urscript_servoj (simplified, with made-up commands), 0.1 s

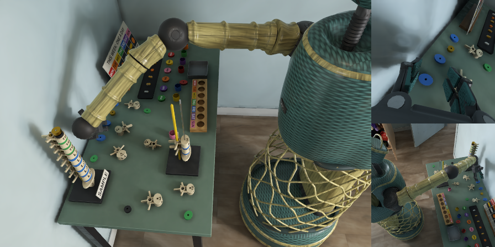R joints 105 0 33 55 -75 -80 127, 974 -146 83, 9 -64 -76, -99 -15 1, 61. Torso joints 567. Base. Camera 567 698 1063, 0 -64 -77, -99 8 -7
servoj([1.8291, -0.0016, 0.5708, 0.9650, -1.3031, -1.3901, 2.2123])
rq_move(116)
set_torso([0.567])
set_base([0.000, 0.000, 0.0000])

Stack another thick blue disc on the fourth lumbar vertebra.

servoj([1.7814, -0.0242, 0.5677, 0.8626, -1.2733, -1.4311, 2.2065])
set_base([0.000, 0.000, -0.0001])
